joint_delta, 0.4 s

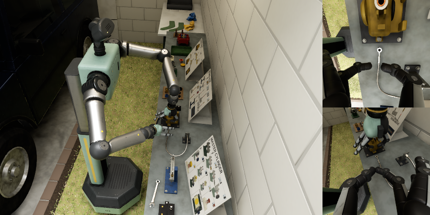R joints 36 69 -70 123 -23 1 141, 431 -110 195, 27 78 -57, 94 -33 0, 0, tips 0 -10 144, 23 91 138, 0 4 146, -23 91 138. L joints 85 9 -114 83 -71 0 -22, 485 52 105, -8 10 -99, 99 -11 -9, 18, tips 0 19 129, 23 -102 129, 0 -17 130, -23 -102 129. Torso joints 917. Base. Camera 491 -1292 1398, -4 76 -65, 100 7 3

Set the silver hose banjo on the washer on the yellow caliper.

R500500500500501501499500t500502499i500500500m500496499r500500500 L436465470411550479458499t500500500i500500500m500500500r500500500 B500500500
